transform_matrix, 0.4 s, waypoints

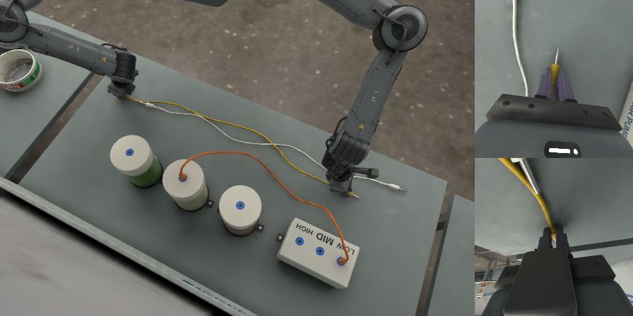R 234 -250 17, -7 -41 -91, 99 -17 0, 13. L 370 623 17, 6 41 -91, 99 -15 0, 13. Base. Camera 757 380 998, -37 -12 -92, -29 96 -1
right matrix: 0.154 0.985 -0.074 0.234 0.894 -0.171 -0.414 -0.250 -0.421 -0.002 -0.907 0.017; gripper: 0.013
left matrix: 0.141 0.988 0.065 0.370 0.897 -0.155 0.414 0.623 0.419 0.000 -0.908 0.017; gripper: 0.013
base: 0.000 0.000 0.000

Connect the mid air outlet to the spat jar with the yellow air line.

right matrix: 0.260 0.949 -0.178 0.257 0.954 -0.282 -0.107 -0.206 -0.152 -0.141 -0.978 0.149; gripper: 0.000
left matrix: -0.079 0.985 0.156 0.381 0.983 0.050 0.179 0.617 0.168 0.168 -0.971 0.064; gripper: 0.000
